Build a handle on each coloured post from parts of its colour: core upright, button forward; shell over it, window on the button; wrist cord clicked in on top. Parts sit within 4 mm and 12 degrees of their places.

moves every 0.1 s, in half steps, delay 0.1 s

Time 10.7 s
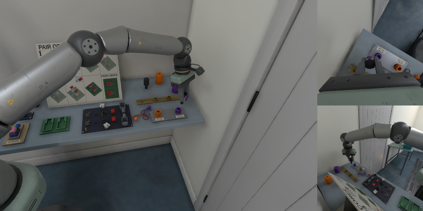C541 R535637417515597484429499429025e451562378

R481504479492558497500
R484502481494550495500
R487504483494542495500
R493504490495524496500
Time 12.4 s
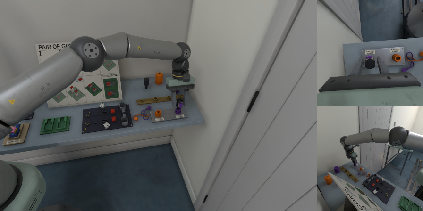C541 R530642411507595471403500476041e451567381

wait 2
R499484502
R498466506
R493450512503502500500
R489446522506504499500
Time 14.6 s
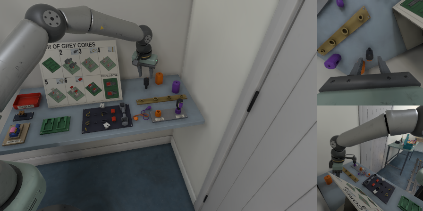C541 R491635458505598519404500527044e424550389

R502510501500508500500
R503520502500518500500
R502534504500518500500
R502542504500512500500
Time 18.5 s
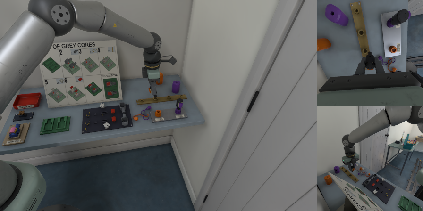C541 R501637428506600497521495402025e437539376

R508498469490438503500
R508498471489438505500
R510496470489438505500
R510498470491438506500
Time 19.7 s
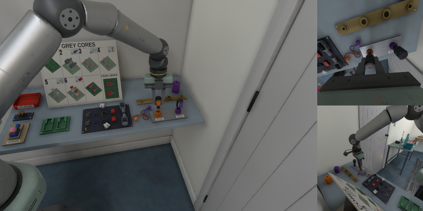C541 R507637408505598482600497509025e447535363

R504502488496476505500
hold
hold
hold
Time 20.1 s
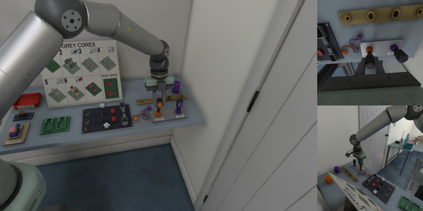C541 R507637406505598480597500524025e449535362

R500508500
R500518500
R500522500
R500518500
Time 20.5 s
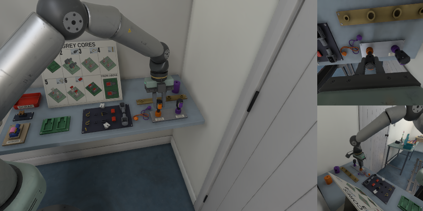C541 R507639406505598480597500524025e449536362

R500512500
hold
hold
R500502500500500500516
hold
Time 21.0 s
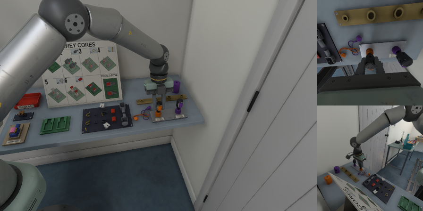C541 R507641406505598480597500524025e450537363

hold
hold
hold
hold
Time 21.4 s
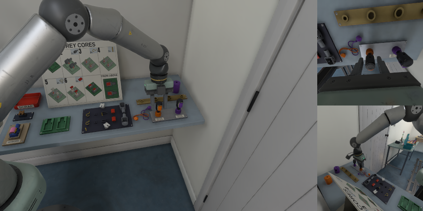C541 R507642406505598480597500524041e450537363

hold
hold
hold
hold
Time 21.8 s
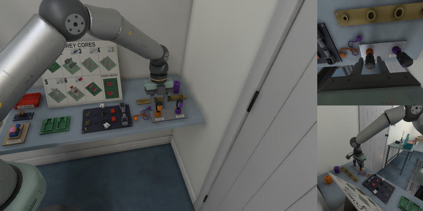C541 R507642406505598480597500524041e450537363

R499482502
R499462504
R498446516503504500500
R498444533510508497504
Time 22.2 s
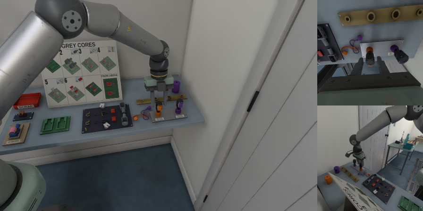C541 R507636407505598481597500523041e449535362

R500468564518516493500
R501496590527526490500
R502510603531530491500
R502510603533532492505
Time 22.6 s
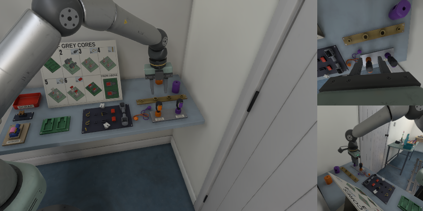C541 R507630420508599493599493511045e446534363

R501512604535532493500
R502510603535532493503
R502510603535530496500
R502512603536530499503
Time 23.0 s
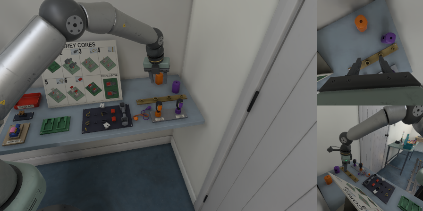C541 R507633446515597518597488481053e445540369

R502510598534530500500
R502508593533526502500
R503506574529520501500
R501506553519514501500
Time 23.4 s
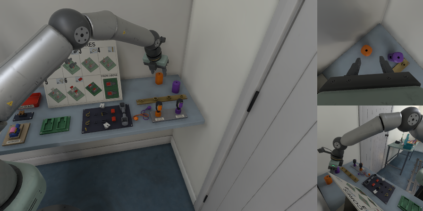C541 R507635466520590538591497459056e445548376

R500502527510508500500
hold
hold
hold
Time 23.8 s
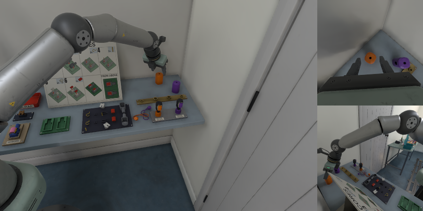C541 R507635471522588542589500454056e445551378

R502512504502504501500
R504526508502506501500
R506538509500506500500
R506542512
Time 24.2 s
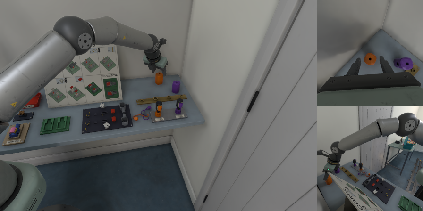C541 R508639473523588542587501451056e445554379

R505538511
R505530506
R503514502
R502506501
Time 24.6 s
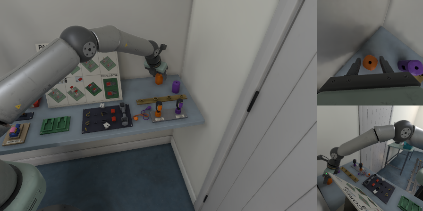C541 R509646475523588542587500451056e446561382

hold
R500500500500502500460
R500500500500502500460
R500500500500500500460
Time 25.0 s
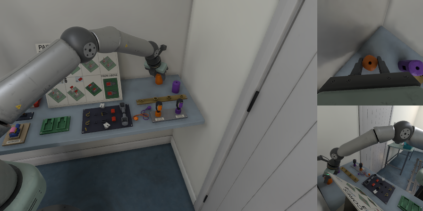C541 R509647475524588542587500450041e446561382

hold
hold
hold
R500482500
R501464496499502502500
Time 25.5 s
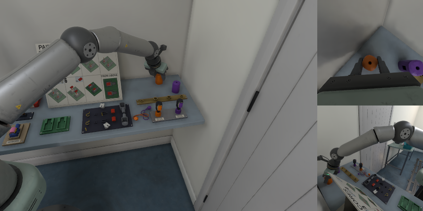C541 R509646475524588542587500450041e446561382

R499462477496516505500
R499470457495532511500
R498476442492542514500
R500480436491548513500
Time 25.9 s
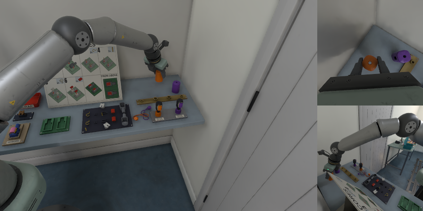C541 R509639468525590535577504436041e443554381

R498482434492550511500
R498482434492550511500
R500482436491550509500
R500482436491550506500
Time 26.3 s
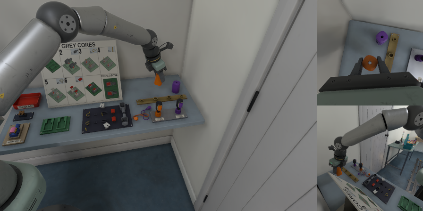C541 R509635453527594519547505412041e437546380

R498480434492550504500
R500482433492550501500
R500482433493550500500
R498482434492552497500
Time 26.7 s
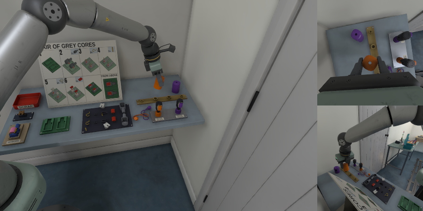C541 R509630438530595503509500400041e430540380

R500480436494552495500
R500480436493550492500
R500482433494550491500
R498482434494550488500
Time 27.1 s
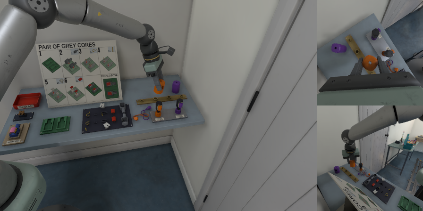C541 R509626423532594486470496405041e424537381

R500488436495550486500
R499494437495548486500
R498500444495540486500
R499504457497530488500
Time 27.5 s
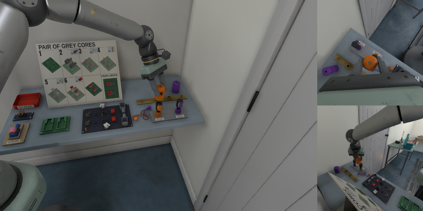C541 R509624409533590471436498423041e418537383

R499504477498516493500
hold
hold
R500510500
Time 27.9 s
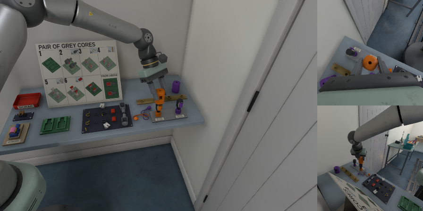C541 R509624405534588466429500430041e415538385

R501520498
R501524498
R501528498
R500536500
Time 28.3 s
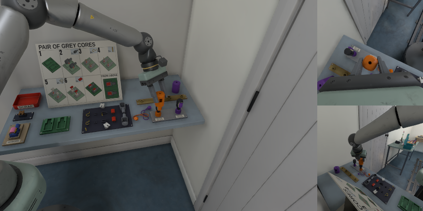C541 R509628404534588466429500430041e416540386

R497542500503500500500
R500548500
R500548500503500502500
R500542500
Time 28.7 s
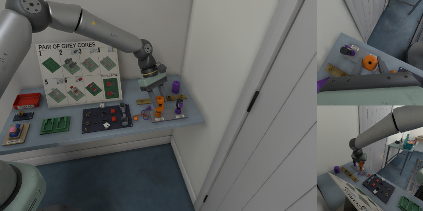C541 R509635404534588467429501430041e417542387

R501534498
R501524498
hold
hold
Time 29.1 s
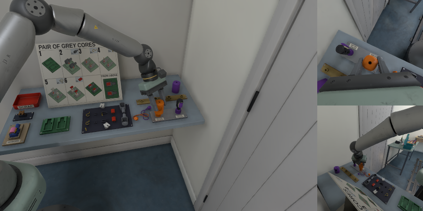C541 R509639404533589468429501430041e418544388

R500506500497500500500
R500502500496500499510
R498502499496500499503
R501500498498500499506
hold
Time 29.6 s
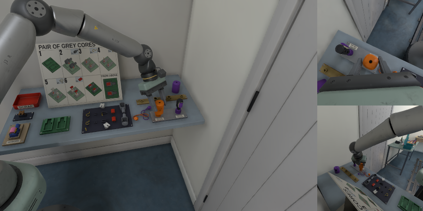C541 R509639404534588466429500430047e417545389

hold
hold
hold
hold
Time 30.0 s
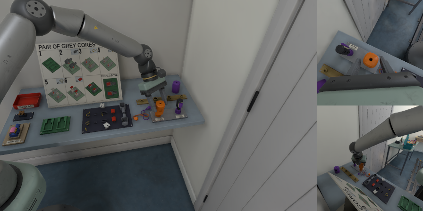C541 R509639404534588466429500430057e417545389

R501502498508500506500
R504502495516500509500
R503502492519500511500
R501502496517500510500
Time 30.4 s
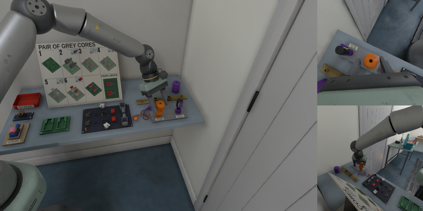C541 R509639404531591471429502430057e420543386

R502500497511500505500
R500500500
hold
R500500500500500500460
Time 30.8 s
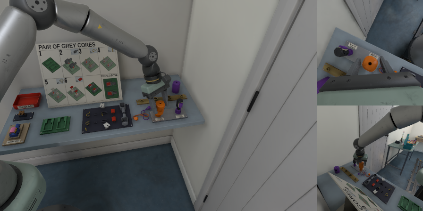C541 R510640403527594479429504430057e423539382

R500500500500500500460
R500500500500500500460
R500500500500500500490
R500500500500500500490
R500500500500500500490
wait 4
R499502502494500498500
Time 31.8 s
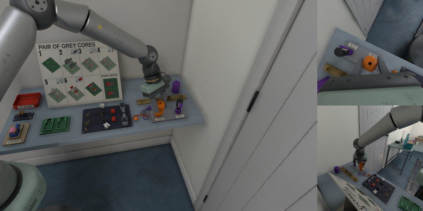C541 R510639403527594479429505430041e423539382

R499502502491502496500
R498502503488502493500
R498502503488502493500
R498504503488502493500
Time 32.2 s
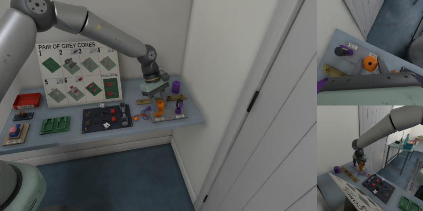C541 R509639403529592473428502430041e421542385

R498504503489502495500
R498504503
R499504502498500499500
hold
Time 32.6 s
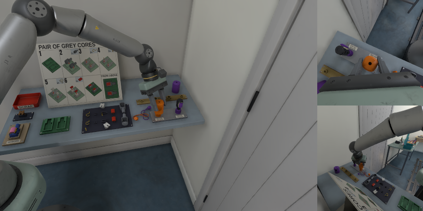C541 R509639404532588466427500431041e418545388

hold
R500502500497500500500
R499502502497500500510
R500500500498500499503
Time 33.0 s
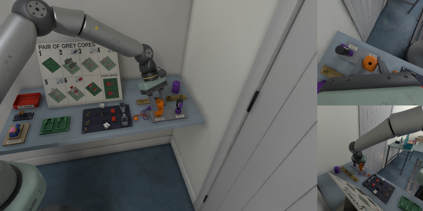C541 R509639404533588465427500431041e418546389

R500500500500500500512
hold
R500500500
hold
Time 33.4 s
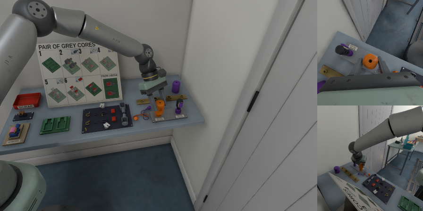C541 R509639404533588465427499431044e418546389

hold
hold
hold
hold
R498486503
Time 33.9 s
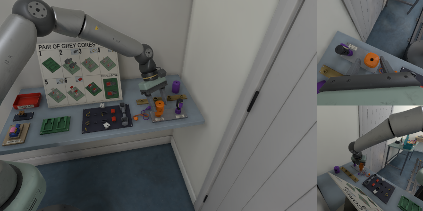C541 R509639404533588465427499431058e418546389

R494468508
R491452513
R491446519500496500500
R502456538500486503500
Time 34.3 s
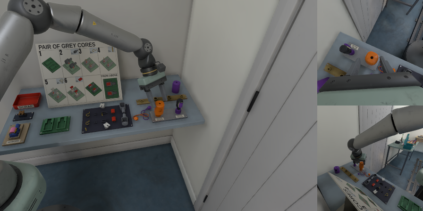C541 R508633406533588465427499431058e416543388

R516474559502474504500
R531498572502464504500
R538514580504458505500
R541522582503456502500
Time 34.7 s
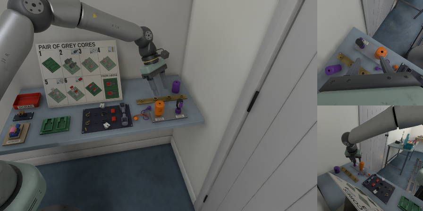C541 R511626418537589472441499419058e419543387

R541520582503456500500
R540520584503456500500
R541520579501456498500
R539520578501456496500
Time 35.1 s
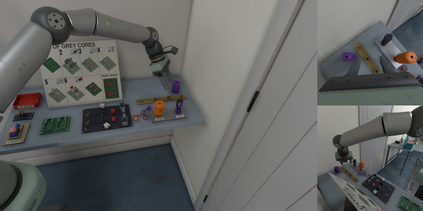C541 R520631437542590487472499404058e429552388

R536520573502460494500
R529514556502470494500
R520508537501480496500
R510504520501490498500
